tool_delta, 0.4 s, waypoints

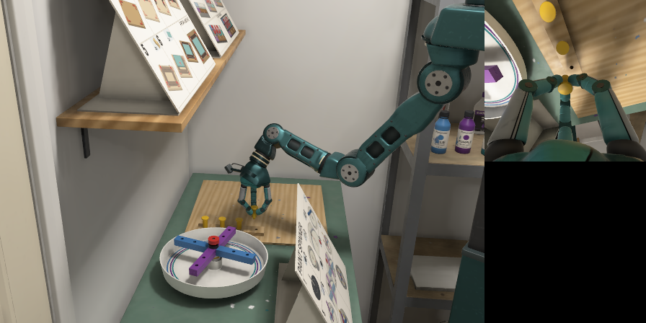R 47 766 1448, 0 100 1, 84 0 54, 12, tips 0 -14 153, 12 7 153, -12 7 152. Base. Camera 869, 0 39 92, 100 -1 0

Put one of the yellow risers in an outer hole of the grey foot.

R464425451499499473488t500508496i490493495m508495495 B500500500
